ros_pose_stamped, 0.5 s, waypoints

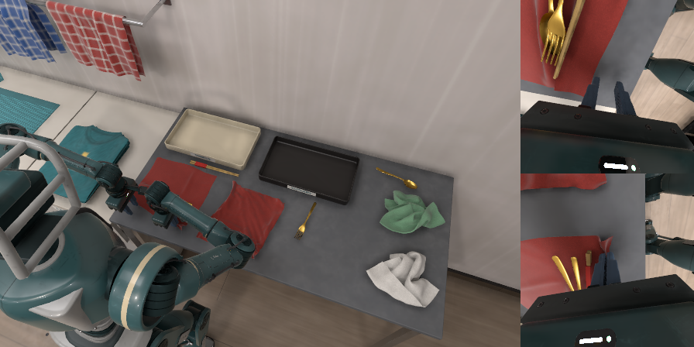R 330 -32 13, 1 -1 -100, -100 1 -1, 2. L 326 133 33, 0 0 -100, -100 -1 0, 28. Base. Camera -62 -529 1122, 52 21 -83, 34 -94 -3
right_pose: {position: {x: 0.3297, y: -0.0316, z: 0.0132}, orientation: {x: -0.705, y: 0.709, z: -0.006, w: 0.001}}
right_gripper: {position: 0.0018}
left_pose: {position: {x: 0.3262, y: 0.1335, z: 0.0330}, orientation: {x: -0.710, y: 0.704, z: 0.000, w: 0.003}}
left_gripper: {position: 0.0279}
base: {forward: 0.0000, left: 0.0000, turn_left: 0.000}

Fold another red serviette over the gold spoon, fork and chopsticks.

right_pose: {position: {x: 0.3301, y: -0.0320, z: 0.0102}, orientation: {x: -0.705, y: 0.709, z: -0.007, w: 0.001}}
right_gripper: {position: 0.0014}
left_pose: {position: {x: 0.3251, y: 0.1351, z: 0.0135}, orientation: {x: -0.710, y: 0.705, z: 0.000, w: 0.003}}
base: {forward: 0.0000, left: -0.0001, turn_left: 0.000}
